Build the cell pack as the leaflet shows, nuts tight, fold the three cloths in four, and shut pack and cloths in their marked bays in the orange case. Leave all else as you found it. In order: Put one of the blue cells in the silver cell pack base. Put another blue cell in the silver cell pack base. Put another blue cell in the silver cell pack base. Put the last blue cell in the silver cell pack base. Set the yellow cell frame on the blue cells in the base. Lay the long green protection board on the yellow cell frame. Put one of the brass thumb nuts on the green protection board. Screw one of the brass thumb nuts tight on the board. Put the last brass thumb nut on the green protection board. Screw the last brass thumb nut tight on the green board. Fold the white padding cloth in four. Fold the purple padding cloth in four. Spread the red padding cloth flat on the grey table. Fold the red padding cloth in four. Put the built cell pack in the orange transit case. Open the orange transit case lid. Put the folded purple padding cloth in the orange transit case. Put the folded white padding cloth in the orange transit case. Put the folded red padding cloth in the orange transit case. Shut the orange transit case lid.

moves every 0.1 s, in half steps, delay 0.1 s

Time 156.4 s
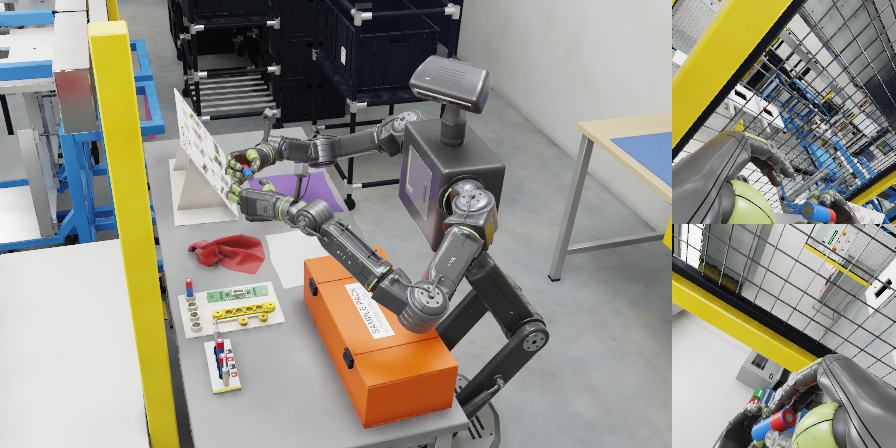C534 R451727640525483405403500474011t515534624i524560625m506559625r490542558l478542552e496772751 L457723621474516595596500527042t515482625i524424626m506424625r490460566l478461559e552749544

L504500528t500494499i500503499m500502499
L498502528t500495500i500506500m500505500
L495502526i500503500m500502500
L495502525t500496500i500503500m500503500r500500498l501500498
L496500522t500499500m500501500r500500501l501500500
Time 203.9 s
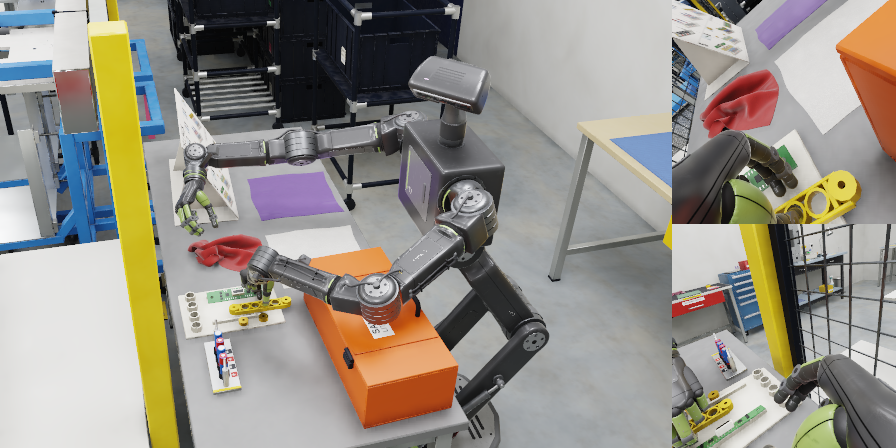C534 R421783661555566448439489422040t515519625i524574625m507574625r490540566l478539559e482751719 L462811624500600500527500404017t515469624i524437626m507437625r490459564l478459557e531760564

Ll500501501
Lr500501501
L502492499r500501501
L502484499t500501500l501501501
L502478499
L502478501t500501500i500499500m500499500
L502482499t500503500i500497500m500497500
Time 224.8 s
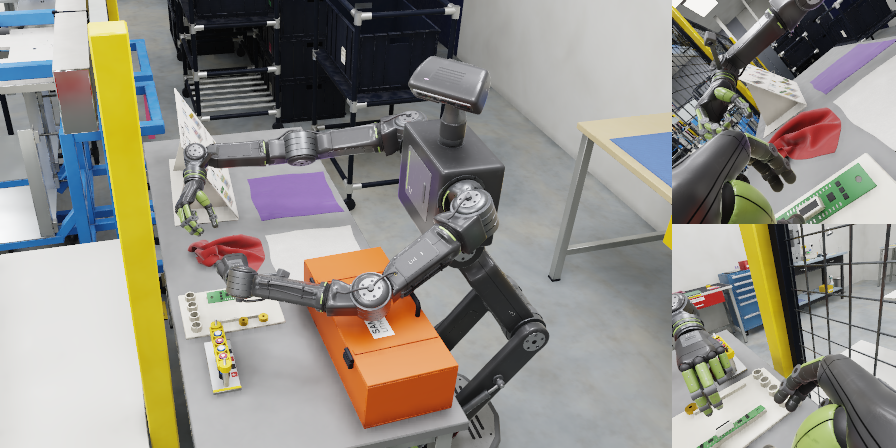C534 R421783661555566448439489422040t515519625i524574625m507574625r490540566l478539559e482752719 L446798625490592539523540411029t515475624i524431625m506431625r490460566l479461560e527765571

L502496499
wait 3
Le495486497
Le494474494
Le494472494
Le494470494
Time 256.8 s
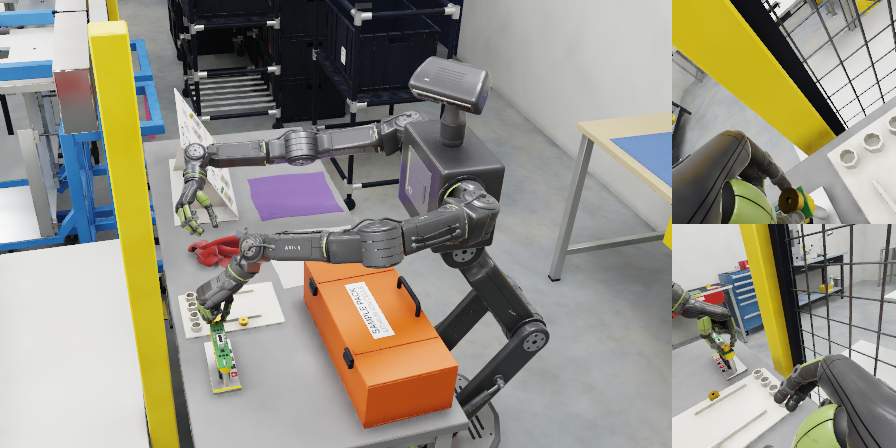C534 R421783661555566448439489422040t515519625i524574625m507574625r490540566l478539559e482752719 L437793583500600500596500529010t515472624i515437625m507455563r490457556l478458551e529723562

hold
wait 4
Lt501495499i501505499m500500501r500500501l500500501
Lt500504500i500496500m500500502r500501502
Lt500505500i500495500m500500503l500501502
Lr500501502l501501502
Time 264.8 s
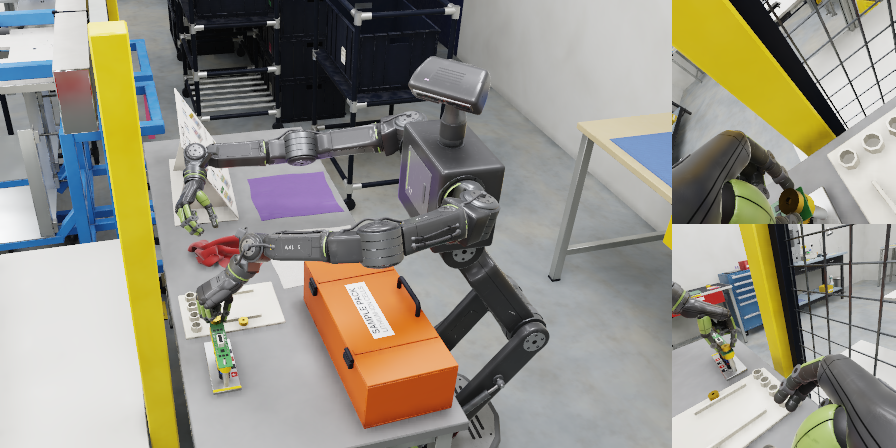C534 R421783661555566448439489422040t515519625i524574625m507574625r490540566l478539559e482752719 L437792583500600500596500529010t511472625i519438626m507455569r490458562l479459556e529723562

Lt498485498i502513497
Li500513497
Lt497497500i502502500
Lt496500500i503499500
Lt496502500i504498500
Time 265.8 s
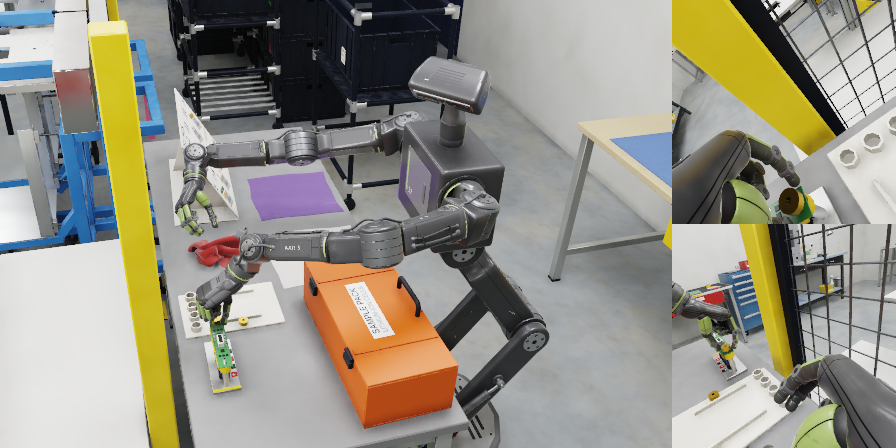C534 R421783661555566448439489421040t515519625i524574625m507574625r490540566l478539559e482752719 L437793583500600500596500529012t505473624i525435626m507455569r490458562l479459556e529723562

L502498501t506495499i496506499
Lt502489498i499511498
Lt501487498i501512498
Lt498489498i501511497
Lt498489498i503511497
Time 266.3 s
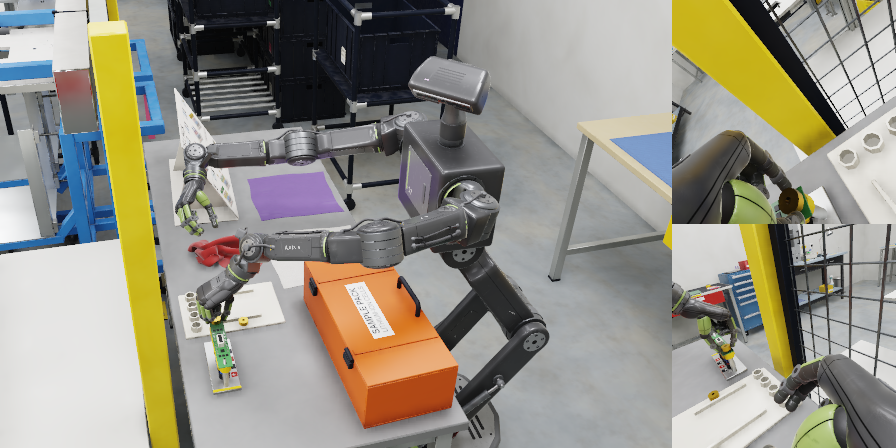C534 R421783661555566448439489422040t515519625i524574625m507574625r490540566l478539559e482752719 L437793583500600500596500529011t515472624i516437625m507455569r490458562l479459556e529723562

Lt497489498
Lt497488498i505511497
Lt496487498i504512497
Lt497486498i504513497
Lt498486498i502513497
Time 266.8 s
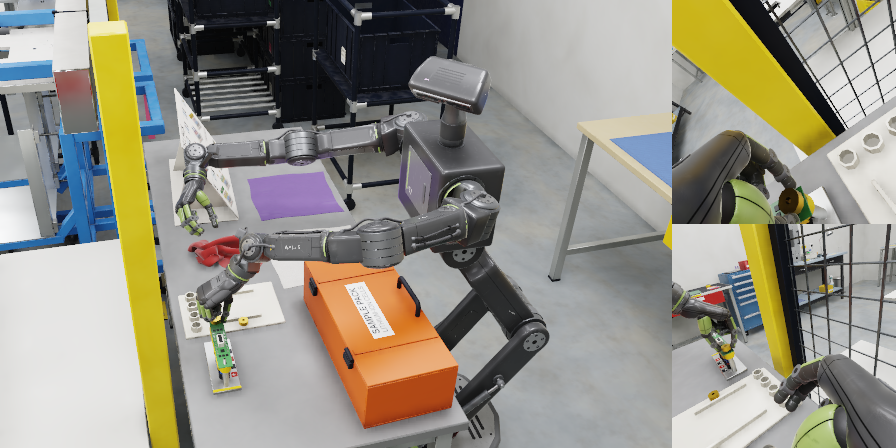C534 R421783661555566448439489422040t515519625i524574625m507574625r490540566l478539559e482752719 L437792583500600500596500529009t509471625i522439626m507455569r490458562l479459556e529723562

Lt500485498i501513497
hold
Lt496498499i503501499
Lt495501499i504498499
Lt497502500i503497500
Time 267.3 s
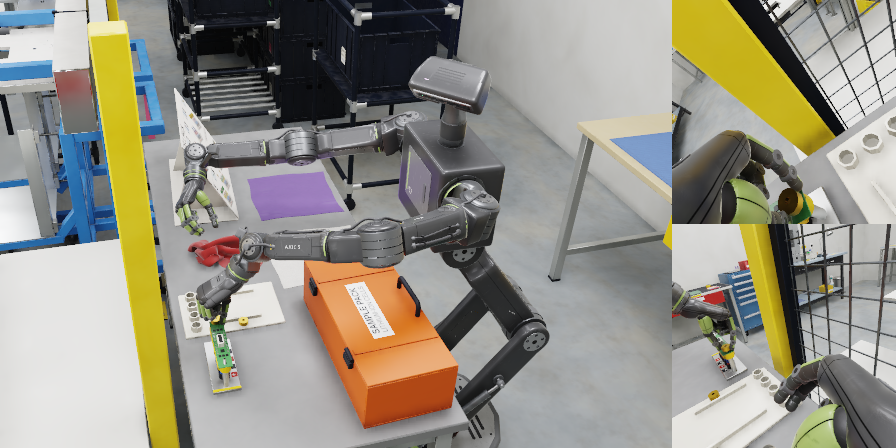C534 R421783661555566448439488422040t515519625i524574625m507574625r490540566l478539559e482752719 L437792583500600500596500529003t501467624i528442626m507455569r490458562l479459556e529723562

Lt502505500i498494500
Lt509507500i491493500
Lt514507500i487493500
Lt513504500i489497500
Lt508498499i494503499
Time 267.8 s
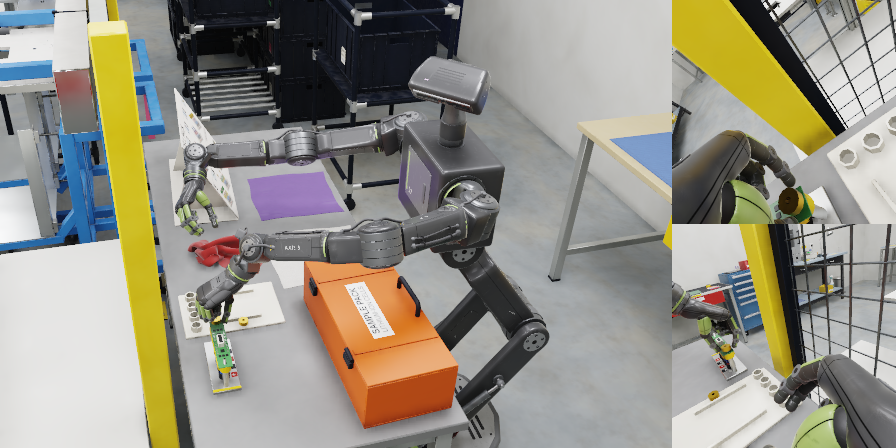C534 R421783661555566448439489421040t515519625i524574625m507574625r490540566l478539559e482752719 L437793583500600500596500529015t510475624i520433626m507455569r490458562l479459556e529723562

Lt503491498i498510498
Lt501487498i500513498
Lt498489498i501511498
Lt498489498i502510498
Lt498489498i504511497
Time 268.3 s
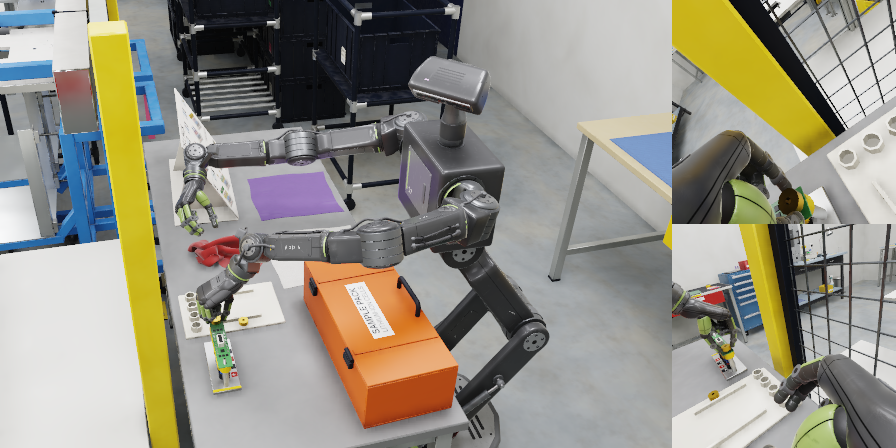C534 R421783661555566448439489422040t515519625i524574625m507574625r490540566l478539559e482752719 L437793583500600500596500529010t514472624i515437626m507455569r490458562l479459556e529723562

Lt497488498i504511497
Lt497487498i505511497
Lt497486498i504512497
Lt498486498i503513497
Lt499486498
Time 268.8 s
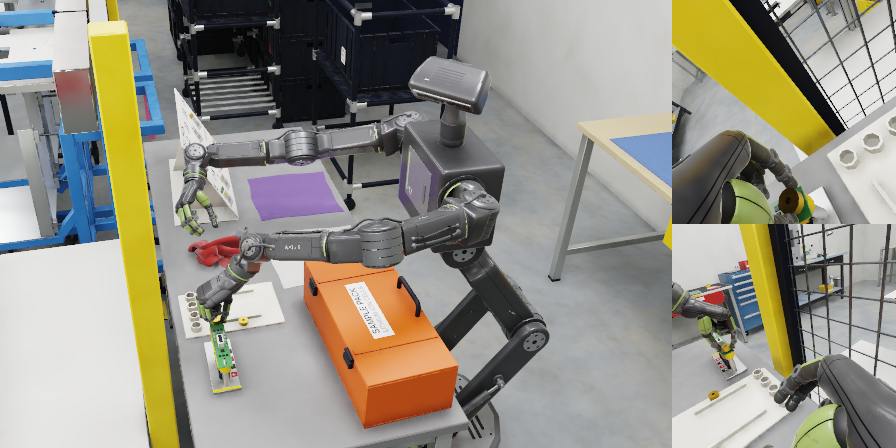C534 R421783661555566448439489422040t515519625i524574625m507574625r490540566l478539559e482752719 L437792583500600500596500529007t507470625i524439626m507455569r490458562l479459556e529723562

Lt501486498i500512497
Lt497497499i503502499
Lt495500499i504499499
Lt496502500i504497500
Lt500504500i500495500
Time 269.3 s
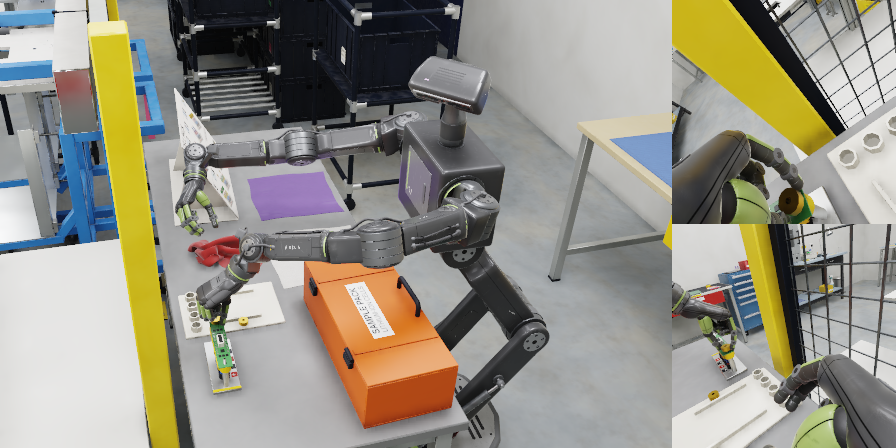C534 R421783661555566448439489422040t515519625i524574625m507574625r490540566l478539559e482752719 L437793583500600500596500529003t500467624i530442625m507455569r490458562l479459556e529723562

Lt507507500i494493500
Lt513507500i488493500
Lt514506500i487495500
Lt509500500i491501500
Lt505494499i496507499
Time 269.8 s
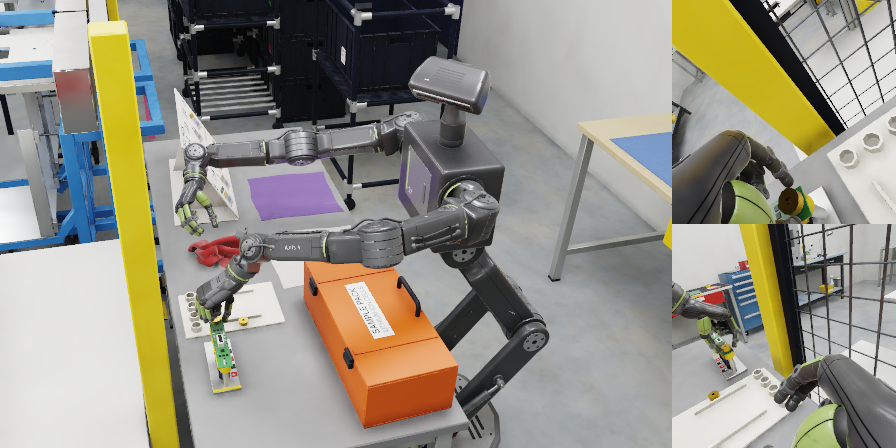C534 R421783661555566448439489421040t515519625i524574625m507574625r490540566l478539559e482752719 L437793583500600500596500529016t513475624i518433626m507455569r490458562l479459556e529723562

Lt502488498i500512498
Lt499488497i501512497
Lt498489498
Li503511497
Lt497488498i504511497
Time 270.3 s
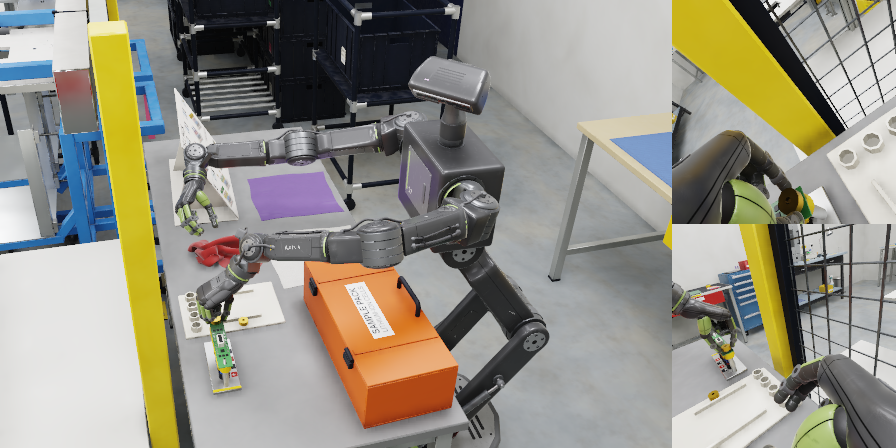C534 R421783661555566448439489422040t515519625i524574625m507574625r490540566l478539559e482752719 L437793583500600500596500529011t514472624i515437625m507455569r490458562l479459556e529723562

Lt497488497i505511497
Lt497487498i505512497
Lt498486498i504513497
Lt499486498
Lt500486498i500512497
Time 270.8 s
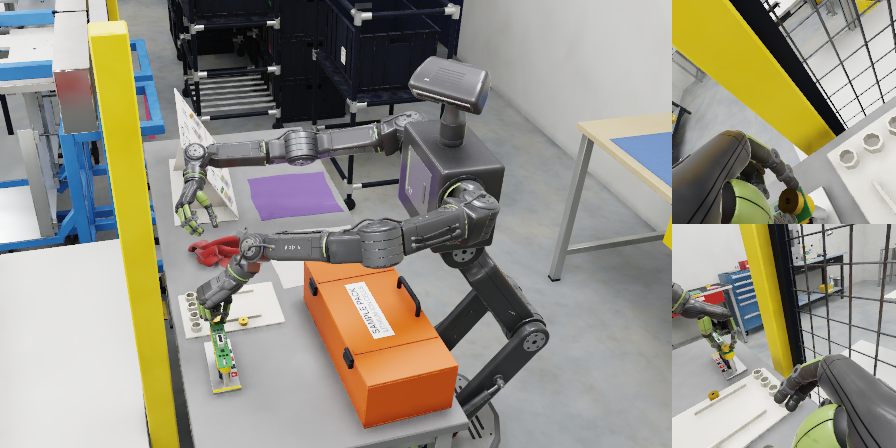C534 R421783661555566448439489422040t515519625i524574625m507574625r490540566l478539559e482752719 L437793583500600500596500529006t506469625i525440626m507455569r490458562l479459556e529723562

Lt497497500i503502500
Lt496499500i503500500
Lt495501500i504498500
Lt498502500i502497500
Lt504506500i497494500
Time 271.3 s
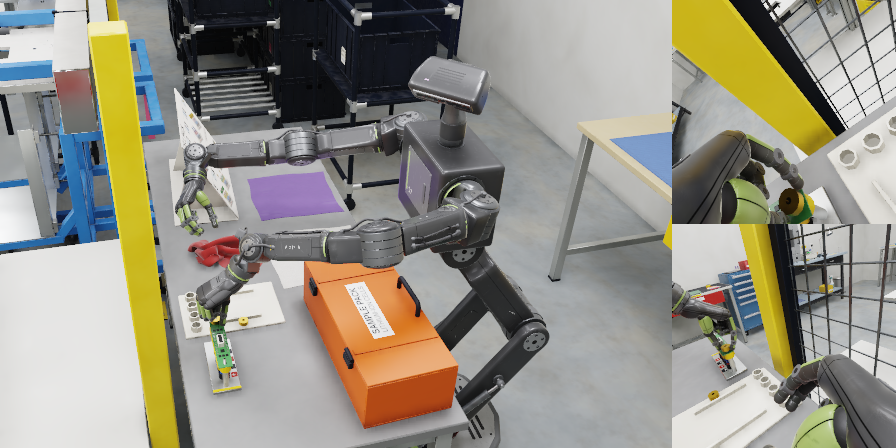C534 R421783661555566448439489422040t515519625i524574625m507574625r490540566l478539559e482752719 L437793583500600500596500529004t499468625i530441626m507455569r490458562l479459556e529723562

Lt511508500i490493500
Lt514507500i486494500
Lt512503499i489498499
Lt506496499i494504499
Lt503490498i499510498
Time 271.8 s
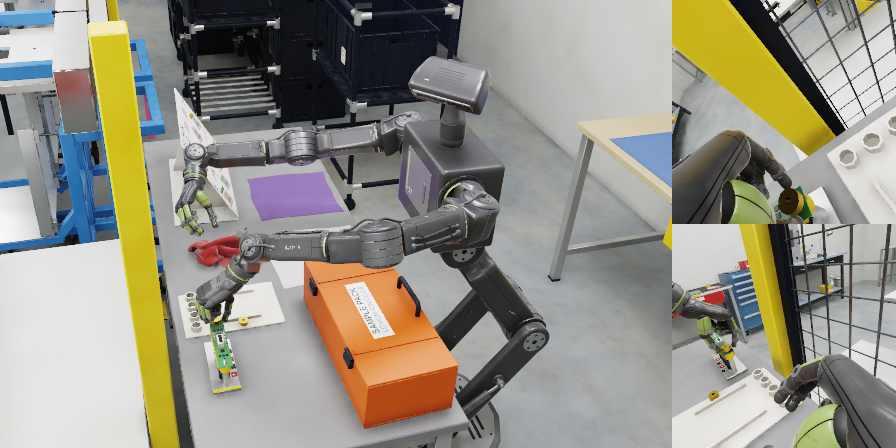C534 R421783661555566448439489421040t515519625i524574625m507574625r490540566l478539559e482752719 L437793583500600500596500529015t514475624i516434625m507455569r490458562l479459556e529723562

Lt501487498i501512498
Lt499489498i502511498
Lt498489498
Lt497488498i503511497
Lt497488497i504512496
Lt497487497i505512496
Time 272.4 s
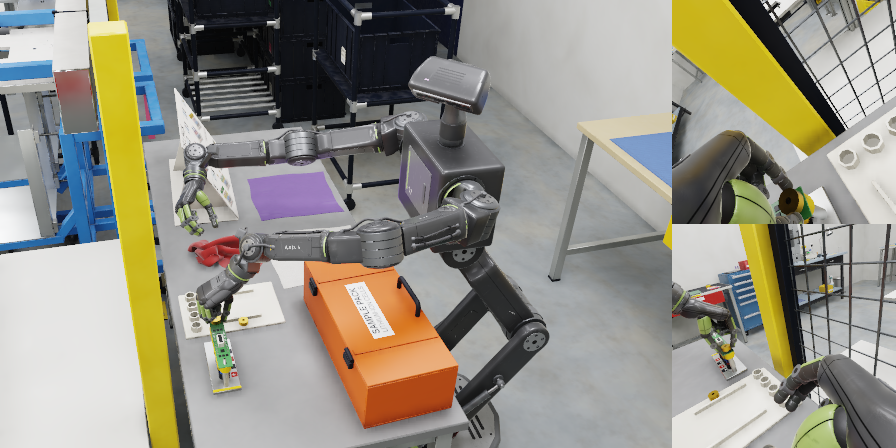C534 R421783661555566448439489422040t515519625i524574625m507574625r490540566l478539559e482752719 L437793583500600500596500529010t513472625i517437626m507455569r490458562l479459556e529723562

Lt496486497i504512496
Lt498485498i503513497
Lt499485498i501513497
hold
Lt497498500i503501500
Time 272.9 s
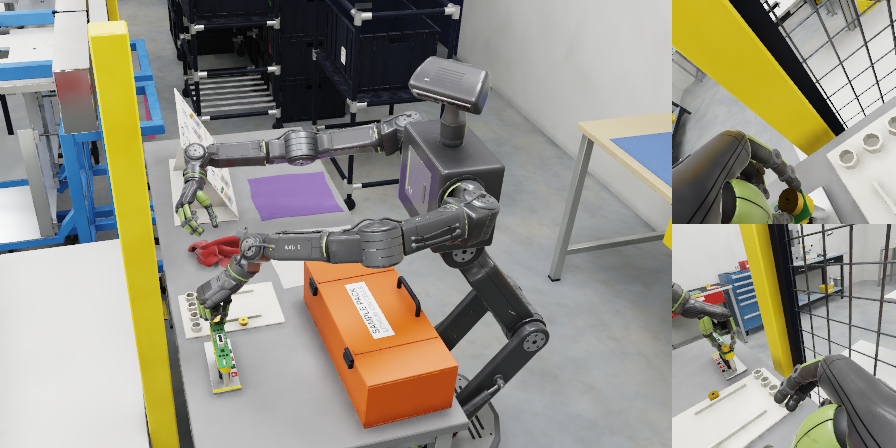C534 R421783661555566448439488422040t515519625i524574625m507574625r490540566l478539559e482752719 L437793583500600500596500529003t503467624i527442626m507455569r490458562l479459556e529723562

Lt496501500i504498500
Lt497502500i504497500
Lt501505500i499495500
Lt508507500i492493500
Lt513508500i487493500
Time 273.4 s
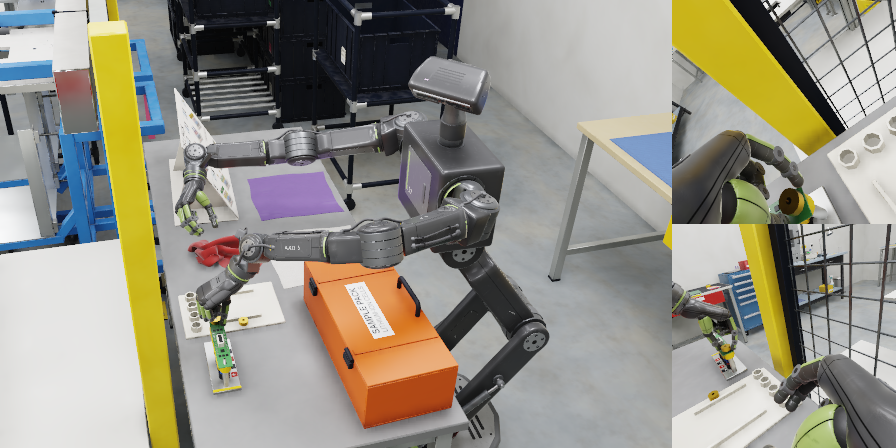C534 R421783661555566448439489421040t515519625i524574625m507574625r490540566l478539559e482752719 L437793583500600500596500529008t501470624i529438626m507455569r490458562l479459556e529723562

L502498501t513505500i487495500
Lt508499499i492502499
Lt504492498i497509498
Lt502487498i501513498
Lt499488498i502512498
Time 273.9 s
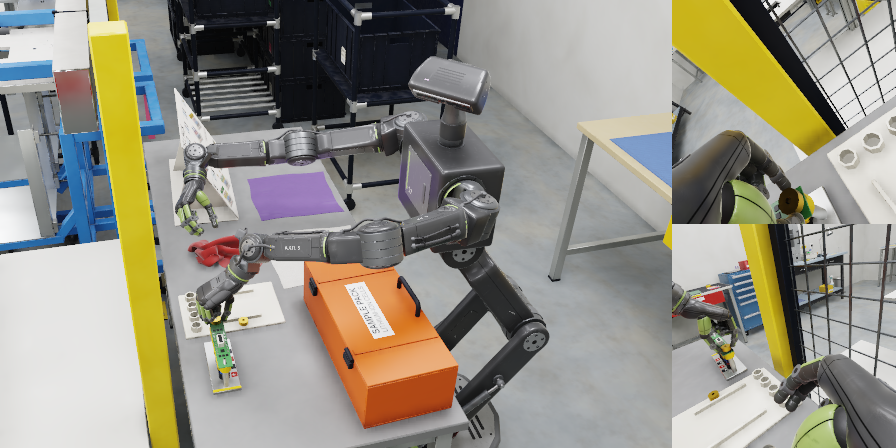C534 R421783661555566448439489421040t515519625i524574625m507574625r490540566l478539559e482752719 L437793583500600500596500529012t515473624i515437625m507455569r490458562l479459556e529723562

hold
Lt498489498i503511497
Lt498488498i504511497
Lt497487497i505511496
Lt497486497i504512496
Lt497486498i503513497
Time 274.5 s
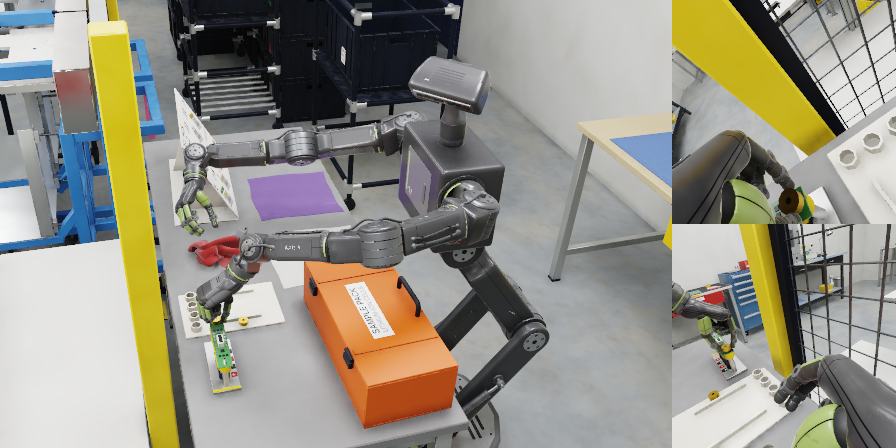C534 R421783661555566448439489422040t515519625i524574625m507574625r490540566l478539559e482752719 L437793583500600500596500529010t511472625i520438626m507455569r490458562l479459556e529723562

Lt499485498i502513497
Lt500485498
Lt498497500i503502500
Lt497500500i504499500
Lt496502500i504498500
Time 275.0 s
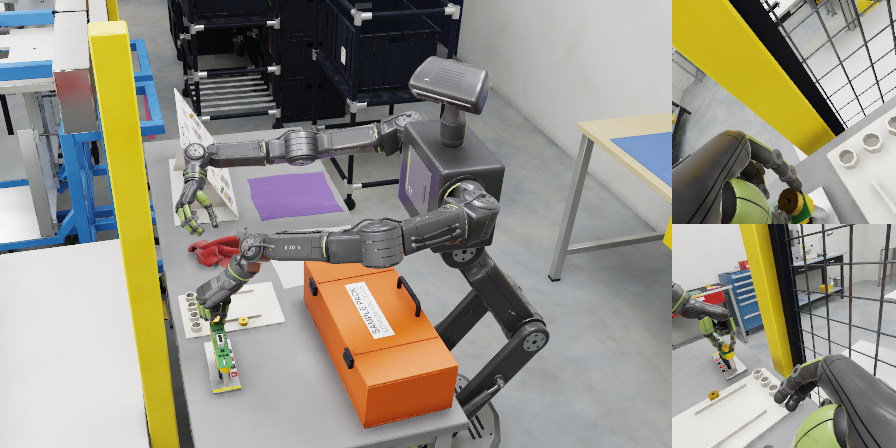C534 R421783661555566448439488422040t515519625i524574625m507574625r490540566l478539559e482752719 L437793583500600500596500529002t502466624i528442626m507455569r490458562l479459556e529723562

Lt499503500i501496500
Lt505506500i495493500
Lt512508500i489493500
Lt514507500i486494500
Lt511502499i490499499
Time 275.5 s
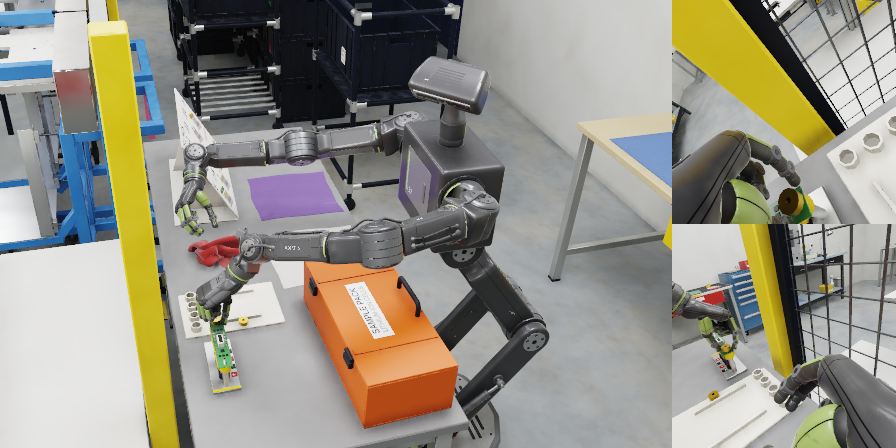C534 R421783661555566448439489421040t515519625i524574625m507574625r490540566l478539559e482752719 L437793583500600500596500529012t505472625i525435626m507455569r490458562l479459556e529723562

Lt506495499i496506499
Lt503489498i500511498
Lt501487498i501512498
Lt498489498i501511497
Li502511497
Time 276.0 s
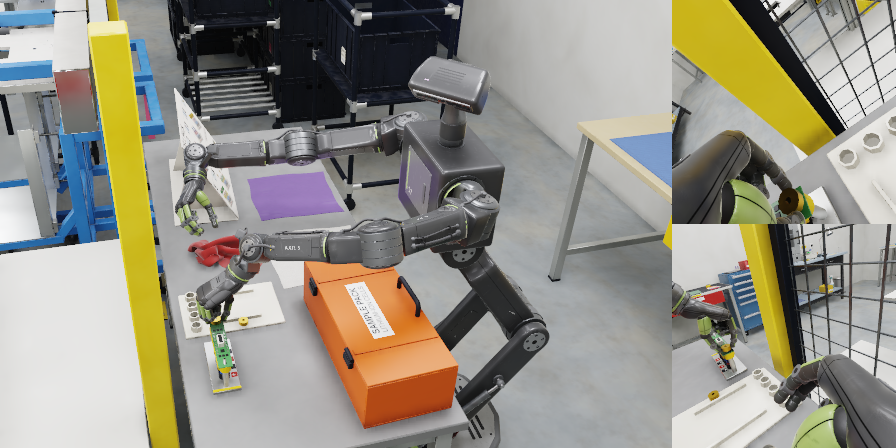C534 R421783661555566448439489422040t515519625i524574625m507574625r490540566l478539559e482752719 L437793583500600500596500529011t515472624i516437626m507455569r490458562l479459556e529723562

Lt497488498i503511497
Lt497488498i505511497
Lt496487498i505512497
Lt497486498i504512497
Lt498485498i502513497
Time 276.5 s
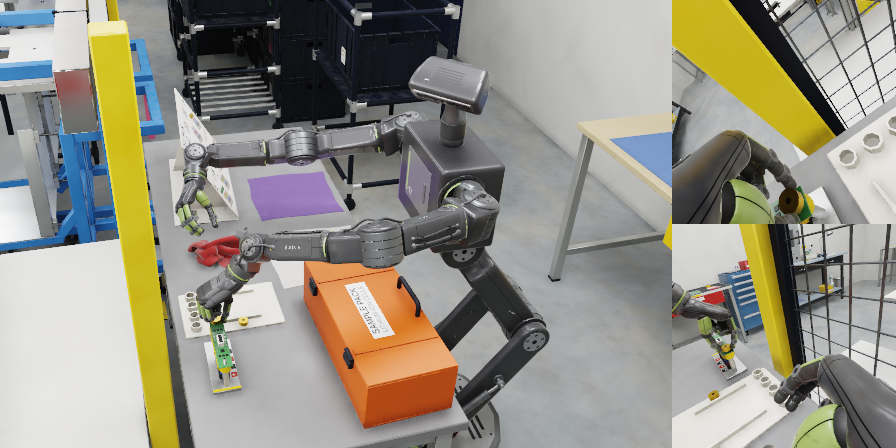C534 R421783661555566448439489422040t515519625i524574625m507574625r490540566l478539559e482752719 L437793583500600500596500529009t509471625i523439626m507455569r490458562l479459556e529723562

hold
Lt501486498i499512497
Lt496498499i503501499
Lt495501499i505498499
Lt497502500i503496500
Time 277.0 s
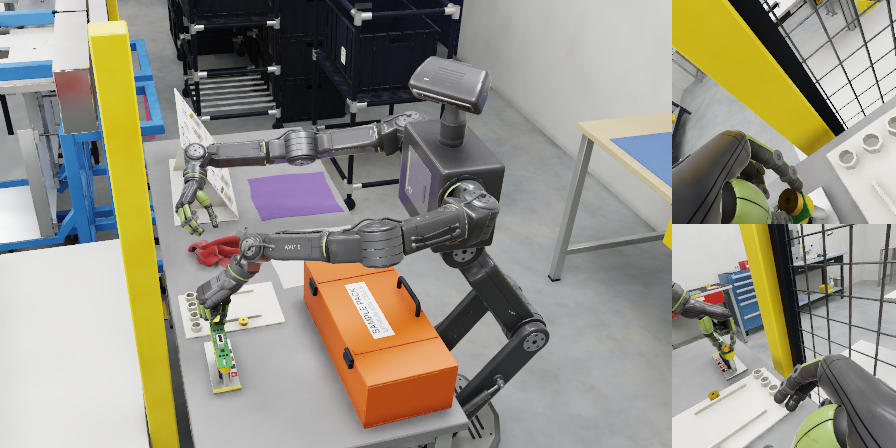C534 R421783661555566448439488422040t515519625i524574625m507574625r490540566l478539559e482752719 L437793583500600500596500529003t501467625i529442626m507455569r490458562l479459556e529723562

Lt502505500i498494500
Lt509507500i491493500
Lt514507500i486494500
Lt512504500i488497500
Lt508498499i494503499
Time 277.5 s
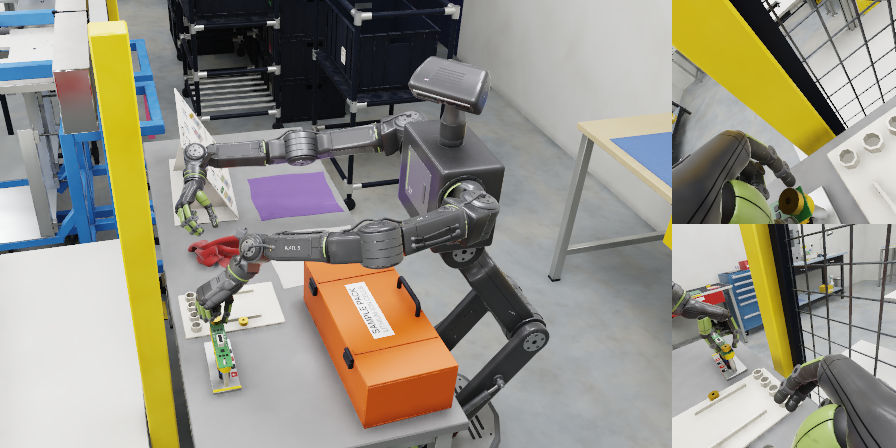C534 R421783661555566448439489421040t515519625i524574625m507574625r490540566l478539559e482752719 L437793583500600500596500529015t510475624i520433626m507455569r490458562l479459556e529723562

Lt504491498i499509498
Lt502487498i501513498
Lt498488498i501511498
Li502510498
Lt498489498i503510497
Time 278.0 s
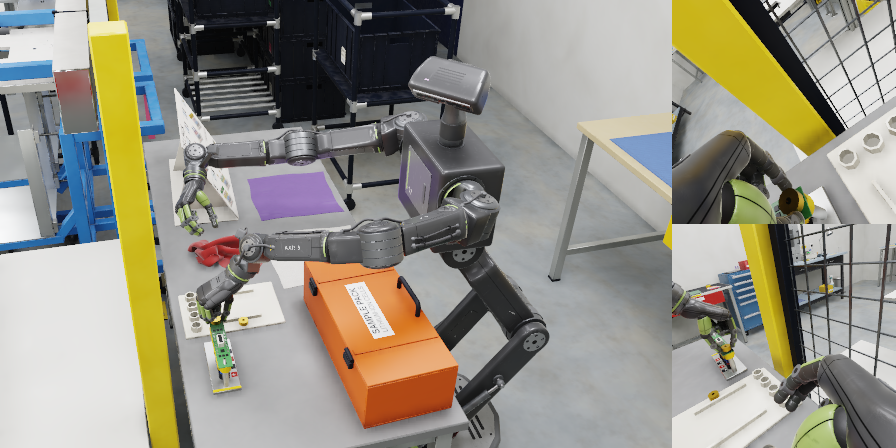C534 R421783661555566448439489422040t515519625i524574625m507574625r490540566l478539559e482752719 L437793583500600500596500529010t514472624i516438626m507455569r490458562l479459556e529723562

Lt497488498i504511497
Lt497487498i504512497
Lt497486498i504512497
Lt498486498i503512497
Lt499485498i501513497
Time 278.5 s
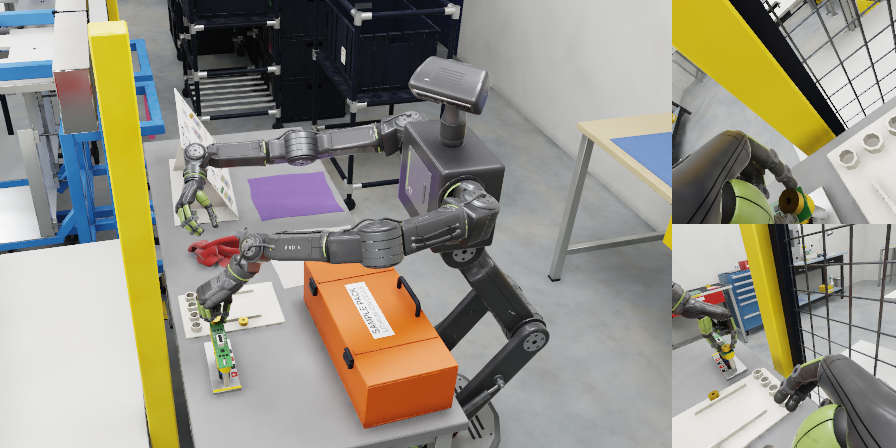C534 R421783661555566448439489422040t515519625i524574625m507574625r490540566l478539559e482752719 L437793583500600500596500529008t507470625i523439626m507455569r490458562l479459556e529723562

hold
Lt497497499i503502499
Lt496500499i505499499
Lt496501499i505498499
Lt500504500i500495500
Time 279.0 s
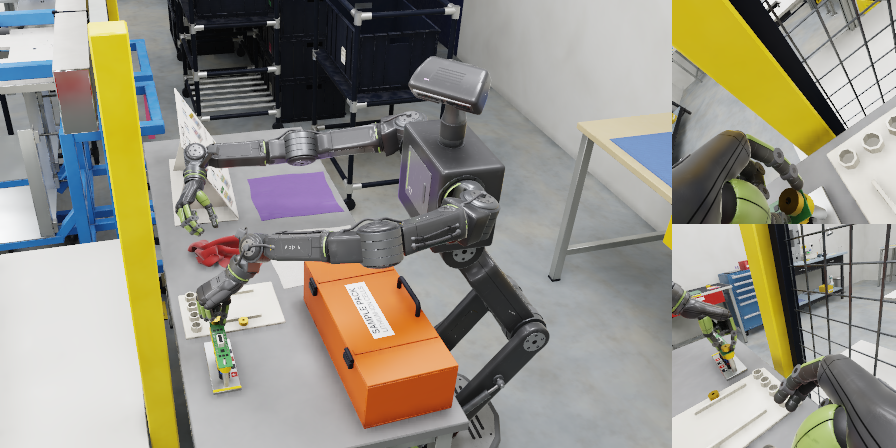C534 R421783661555566448439489422040t515519625i524574625m507574625r490540566l478539559e482752719 L437793583500600500596500529004t500468624i530442625m507455569r490458562l479459556e529723562

Lt506507500i493493500
Lt512507500i487493500
Lt514505500i487495500
Lt510500500i492500500
Lt505494499i497507499
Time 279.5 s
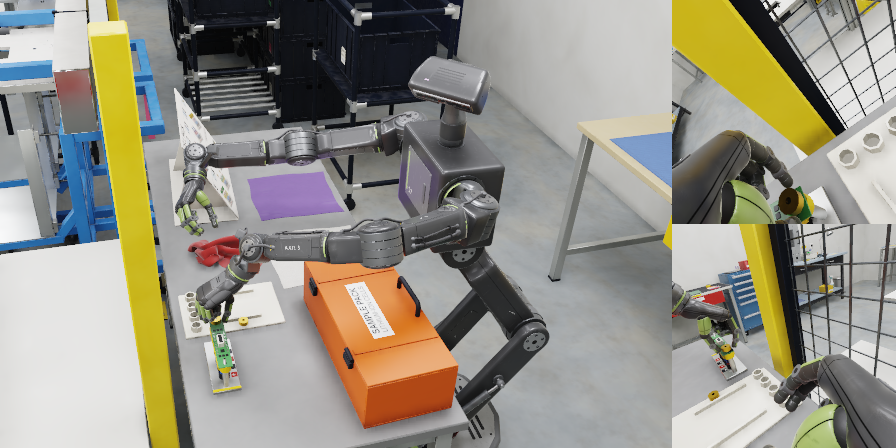C534 R421783661555566448439488421040t515519625i524574625m507574625r490540566l478539559e482752719 L437793583500600500596500529016t513475624i518433625m507455569r490458562l479459556e529723562

Lt502488498i500512498
Lt499488498i501512498
Lt498489498
Li503511497
Lt497488498i504511497
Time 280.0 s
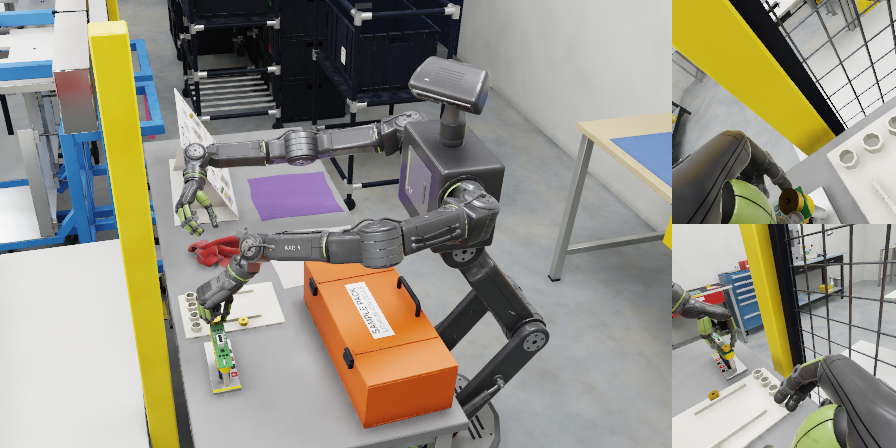C534 R421783661555566448439489422040t515519625i524574625m507574625r490540566l478539559e482752719 L437793583500600500596500529010t514472624i516437626m507455569r490458562l479459556e529723562

Lt496488498i504511497
Lt497487498i504512497
Lt498486498i503512497
Lt499486498i502512497
Lt500486498i500512497
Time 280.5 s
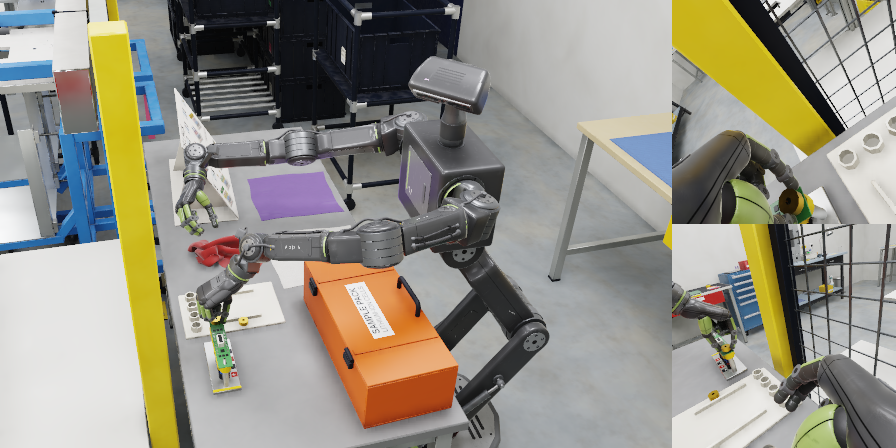C534 R421783661555566448439489422040t515519625i524574625m507574625r490540566l478539559e482752719 L437793583500600500596500529007t506470625i524440626m507455569r490458562l479459556e529723562

Lt496496499i503503499
Lt496499499i504500499
Lt496501500i505498500
Lt498503500i502497500
Lt504506500i496494500
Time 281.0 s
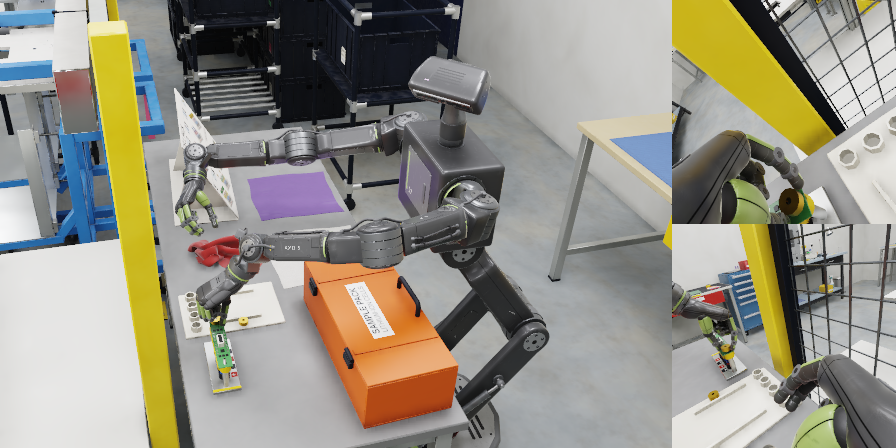C534 R421783661555566448439489422040t515519625i524574625m507574625r490540566l478539559e482752719 L437793583500600500596500529005t500468624i531441626m507455569r490458562l479459556e529723562

Lt511507500i490493500
Lt514507500i486494500
Lt511503500i489498500
Lt506496499i494504499
Lt503489498i499510498
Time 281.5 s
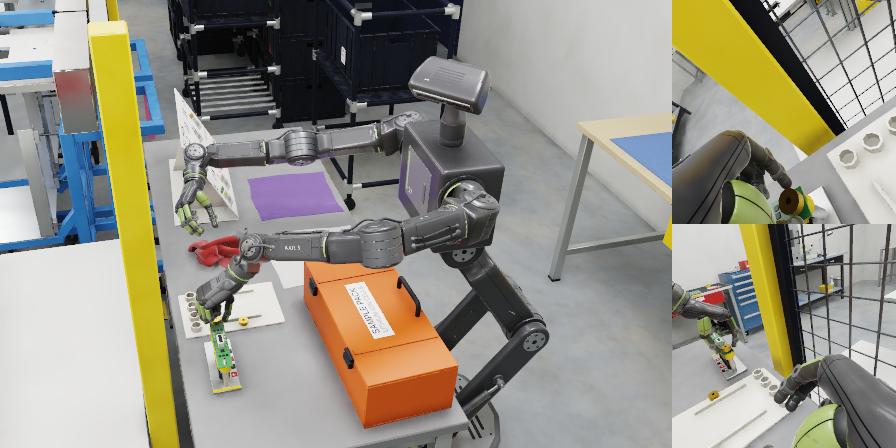C534 R421783661555566448439489421040t515519625i524574625m507574625r490540566l478539559e482752719 L437793583500600500596500529016t514476625i516434626m507455569r490458562l479459556e529723562

Lt501487498i501513498
Lt499488498i502511498
Li503511497
Lt498488497
Lt497488497i504511496
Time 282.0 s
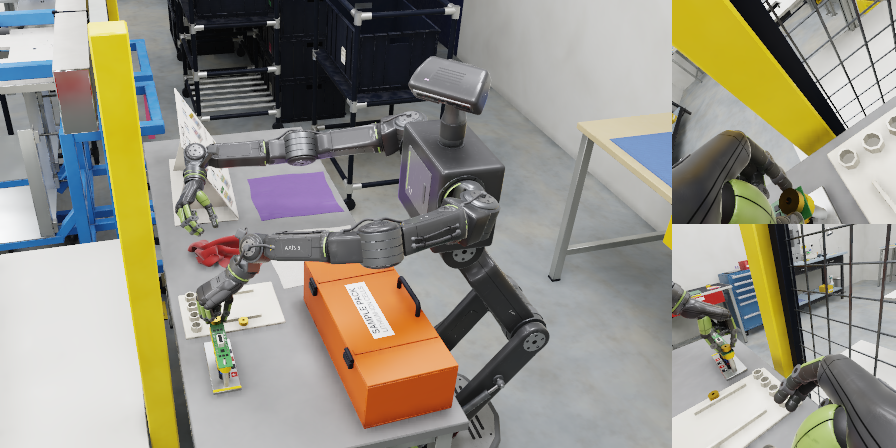C534 R421783661555566448439489422040t515519625i524574625m507574625r490540566l478539559e482752719 L437793583500600500596500529011t514472625i517437626m507455569r490458562l479459556e529723562

Lt496487498i504512497
Lt496486498i504512497
Lt498485498i503513497
Lt500485498i502513497
hold
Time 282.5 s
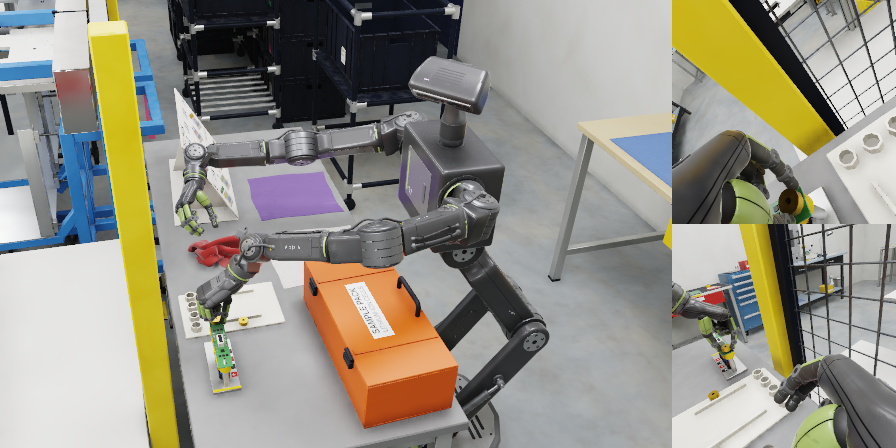C534 R421783661555566448439488422040t515519625i524574625m507574625r490540566l478539559e482752719 L437793583500600500596500529005t505469625i525441626m507455569r490458562l479459556e529723562

Lt497498500i503501500
Lt496501500i504498500
Lt497502500i504497500
Lt501505500i499495500
Lt508507500i492493500
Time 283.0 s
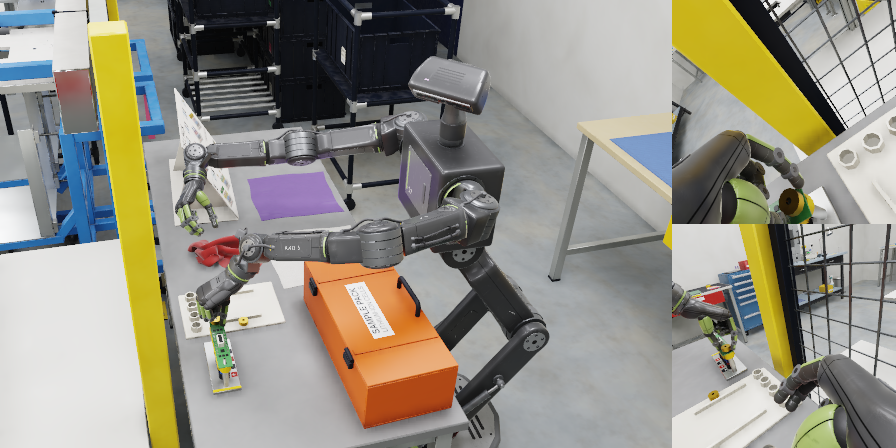C534 R421783661555566448439489422040t515519625i524574625m507574625r490540566l478539559e482752719 L437793583500600500596500529005t499468625i531440626m507455569r490458562l479459556e529723562

Lt513507500i487493500
Lt513505500i487495500
Lt509499499i493502499
Lt504492498i497508498
Lt502488498i501513498
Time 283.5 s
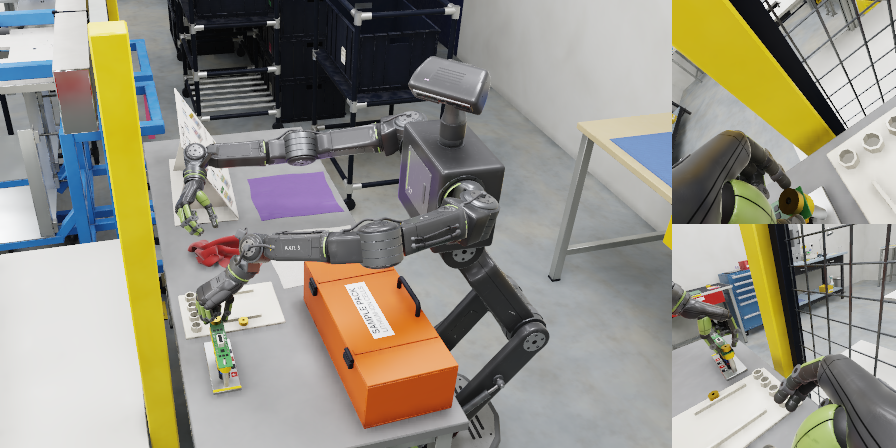C534 R421783661555566448439489421040t515519625i524574625m507574625r490540566l478539559e482752719 L437793583500600500596500529014t515474624i516434626m507455569r490458562l479459556e529723562

Lt499488498i502512498
Lt498489498
Li503511497
Lt497488497i503511496
Lt497487497i504511496
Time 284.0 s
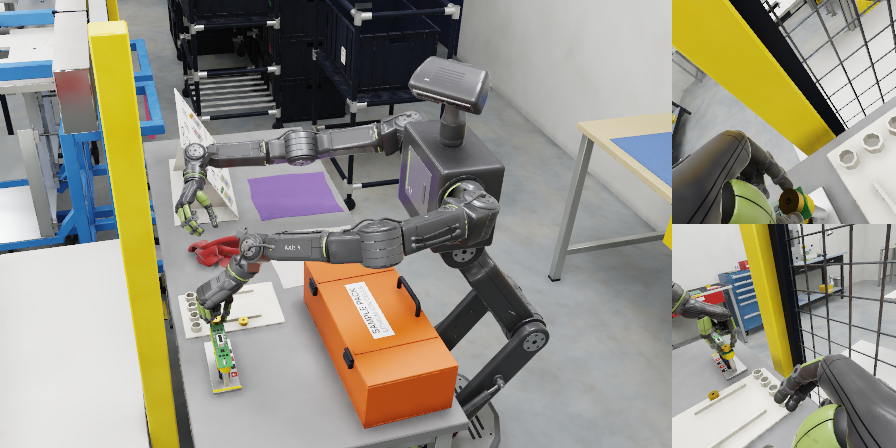C534 R421783661555566448439489422040t515519625i524574625m507574625r490540566l478539559e482752719 L437793583500600500596500529011t513472625i518438626m507455569r490458562l479459556e529723562

Lt497486498i504512497
Lt497485498i503512497
Lt498485498i502513497
Lt500485498
Lt497497500i503503500
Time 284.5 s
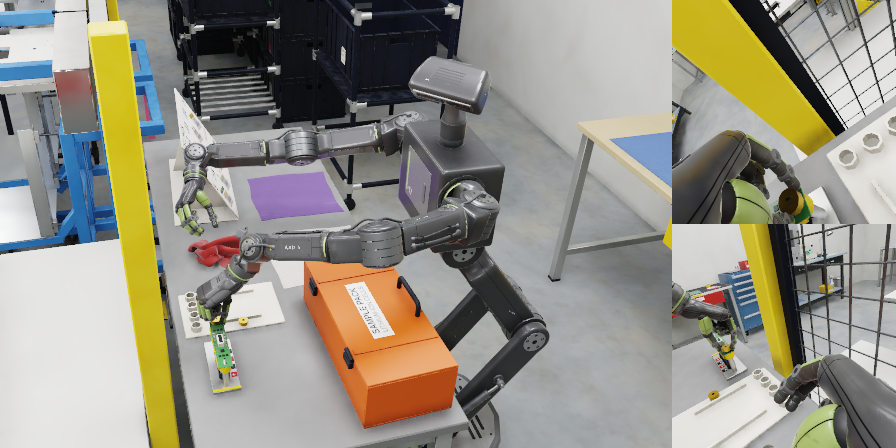C534 R421783661555566448439488422040t515519625i524574625m507574625r490540566l478539559e482752719 L437793583500600500596500529004t504468624i526441626m507455569r490458562l479459556e529723562

Lt497500500i504499500
Lt496501500i504498500
Lt499503499i501496499
Lt505506500i495493500
Lt512508500i489492500
